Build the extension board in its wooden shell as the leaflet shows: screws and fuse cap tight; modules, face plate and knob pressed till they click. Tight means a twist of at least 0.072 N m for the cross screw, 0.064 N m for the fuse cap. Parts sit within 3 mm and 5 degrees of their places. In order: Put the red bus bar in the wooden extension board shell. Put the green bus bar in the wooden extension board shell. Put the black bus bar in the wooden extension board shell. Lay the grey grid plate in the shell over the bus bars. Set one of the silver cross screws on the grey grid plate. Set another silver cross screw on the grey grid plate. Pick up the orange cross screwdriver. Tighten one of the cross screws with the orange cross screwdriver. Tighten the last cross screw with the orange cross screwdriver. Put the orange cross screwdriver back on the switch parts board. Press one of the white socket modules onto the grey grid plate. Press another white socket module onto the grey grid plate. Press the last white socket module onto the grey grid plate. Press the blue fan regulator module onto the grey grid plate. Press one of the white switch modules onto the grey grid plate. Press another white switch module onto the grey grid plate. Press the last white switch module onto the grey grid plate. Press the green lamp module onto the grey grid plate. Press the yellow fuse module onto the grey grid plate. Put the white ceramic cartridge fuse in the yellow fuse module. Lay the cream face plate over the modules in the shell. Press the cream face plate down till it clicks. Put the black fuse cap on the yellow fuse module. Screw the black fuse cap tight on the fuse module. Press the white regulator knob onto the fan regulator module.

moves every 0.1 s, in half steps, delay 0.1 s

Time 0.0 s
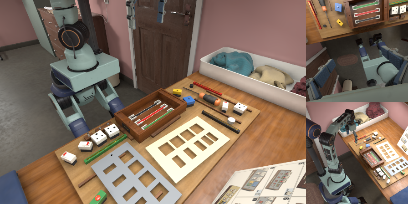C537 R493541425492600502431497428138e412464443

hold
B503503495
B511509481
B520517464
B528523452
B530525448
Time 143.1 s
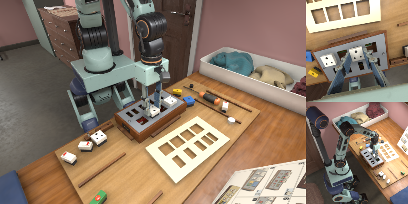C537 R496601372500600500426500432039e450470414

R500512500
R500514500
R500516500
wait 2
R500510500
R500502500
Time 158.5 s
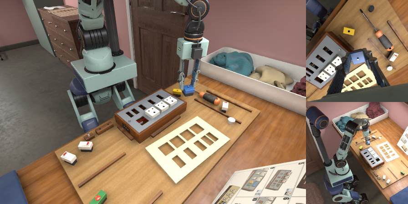C537 R531591400500600500598500519039e458473411

R413494429501560502500
R414500428498560501500
R416500430498558501500
R410502429500560503500
R414504431500558503500
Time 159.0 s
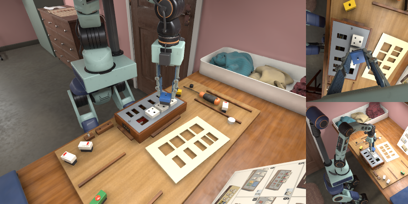C537 R505589378501600501591500458039e444468418

R426512439498552501500
R439518449498544501500
R464526473498526501500
R488530492500510500500
R500520500
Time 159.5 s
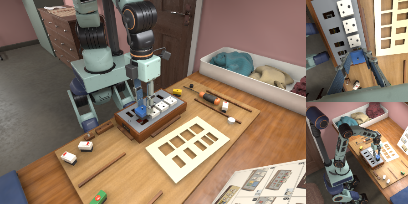C537 R489594366500600501568500427039e442468415

hold
hold
R500498500
R500500500
R500506500
R500512500
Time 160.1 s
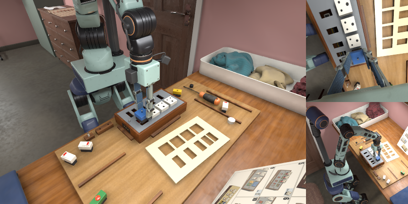C537 R490596366501600501568500426039e443469414

R500514500
R500514500
R500510500
hold
hold
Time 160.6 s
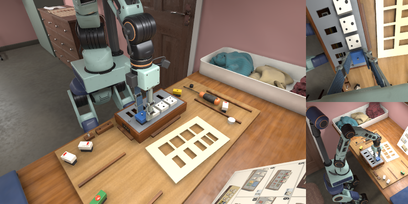C537 R489599366501600501568500426039e443470412

hold
R500510500
R500520500
R500520500
R500512500
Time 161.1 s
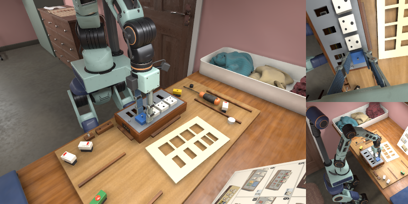C537 R489601366500600501568500426039e444470410

R500514500500500500500
R500518500
hold
R500516500
R500510500
R500502500
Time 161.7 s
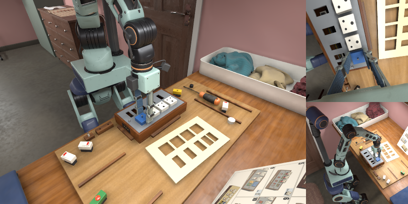C537 R489601366500600501568501426039e444470410

hold
hold
R500502500500500500510
R500502500500500500507
hold
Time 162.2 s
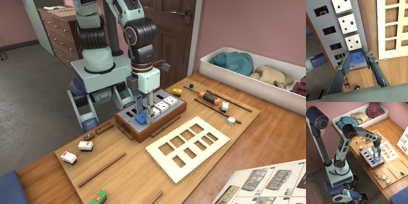C537 R490602366500600501568501426048e444470410

hold
hold
hold
R500476500
R507454502
R540454511500494500500
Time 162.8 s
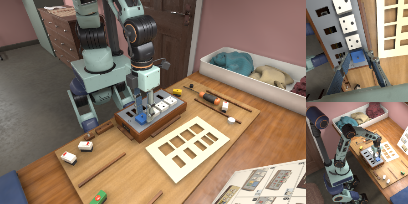C537 R490597366500600501568500426046e443469414

R575468518500488500490
R599482525500486500500
R611492530500484500500
R615500532500484500500
R616500531500484500500
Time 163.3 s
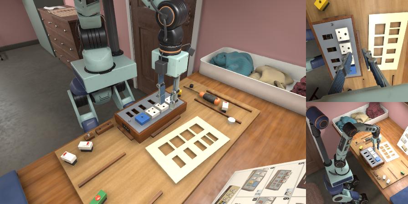C537 R516592373499600500577501436036e453473408

R616500531500484497500
R615500529500484497500
R614500530499484498500
R616500531499484498500
R616502531500484497500
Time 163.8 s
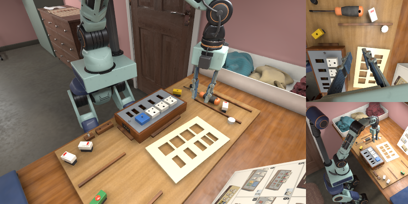C537 R549592381499600500586501449036e472483401

R612506529500484497500
R599520525500486497500
R578534521499488498500
R546538511499490498500
R519534505
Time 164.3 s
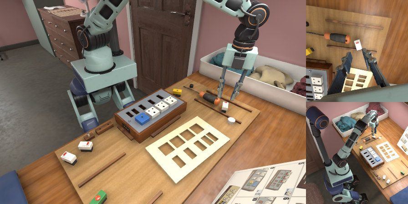C537 R572598388498600500592501460036e491498400

R504518499500498497500
R500506500
hold
hold
R499510498
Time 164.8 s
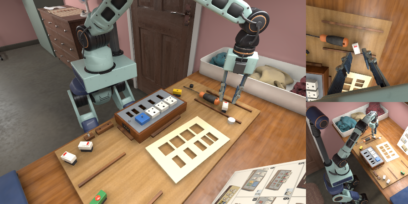C537 R573601388500600500592500461036e491499400

R499520498
R499532498500502500500
R500536500
R500530500
R500520500
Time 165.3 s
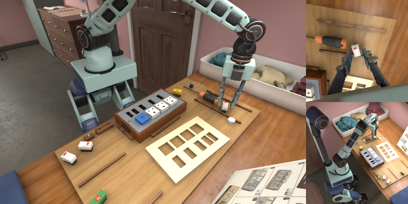C537 R572608388500600500592501460036e493501399

hold
hold
R500500500500500500464
hold
hold
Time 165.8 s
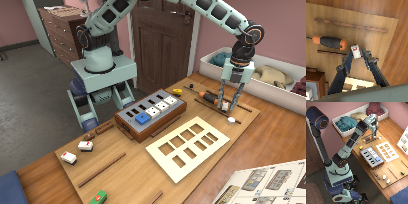C537 R572610388500600500592500460031e493502398

hold
hold
hold
hold
hold
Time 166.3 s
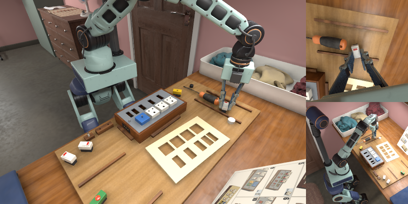C537 R572610388500600500592500460021e493502398

R500476500
R498450501500504500500
R490428503500522500500
R474418506500544500500
R442430512500562500500
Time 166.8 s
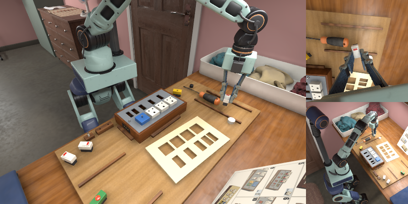C537 R571598388500600500587500450021e490498400

R415454516501574502500
R402478519501576502500
R397494520501576502500
R394500523501578502500
R396500522501576502500
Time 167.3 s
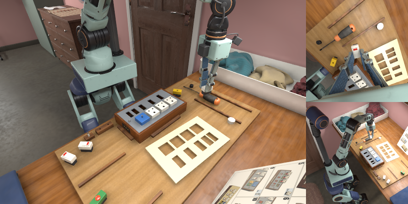C537 R546589393501600500534499406021e472479411

R394502520503576503500
R396502522503576503500
R396502522501576502500
R396504522500576503500
R409514519501568502500
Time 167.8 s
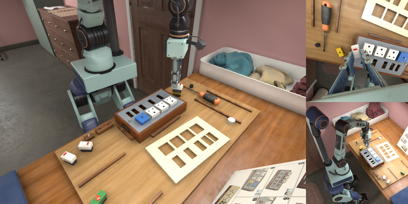C537 R514589399501600500455500411021e450466429

R428524513501558502500
R455528509501542502500
R478526505501526502500
R493516501500512503500
hold
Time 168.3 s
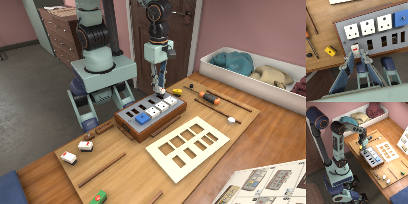C537 R503596402500600500427500432021e446465432

R500500500500500500500
hold
R500500500
R500506500
R500512500
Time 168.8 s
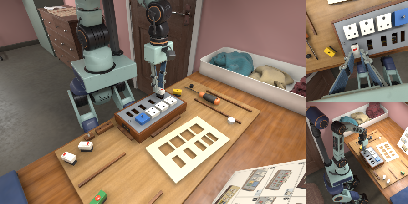C537 R503596402500600500427500432021e446465432

R500516500
R500514500
R500510500
hold
hold
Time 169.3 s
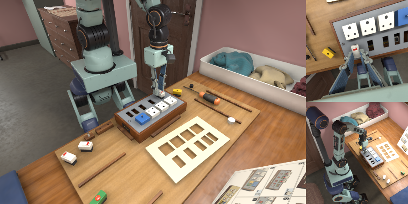C537 R503599402500600500427500432021e448466430

R499512498
R500522500
R500522500
R499518498
R499520498
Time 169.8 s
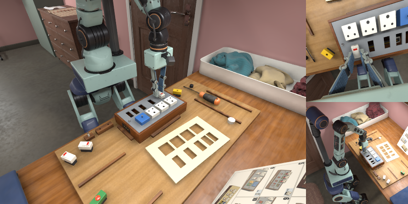C537 R503602402500600500427500432021e450466429

R499518498
hold
R500516500
R500510500
R500502500
hold
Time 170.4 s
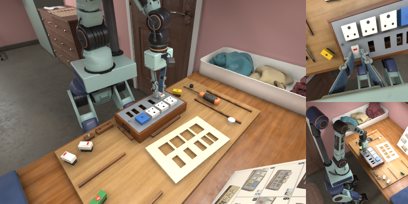C537 R503602402500600501427501432021e450467429

hold
R500500500500500500500
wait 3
R500500500500500500510
R500500500500500500507
hold
hold
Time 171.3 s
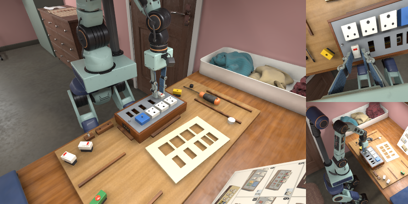C537 R503602402500600501427501432028e450466429

hold
hold
R500478500
R495456494498498501508
R470452470498488501500
R443464444500480500500
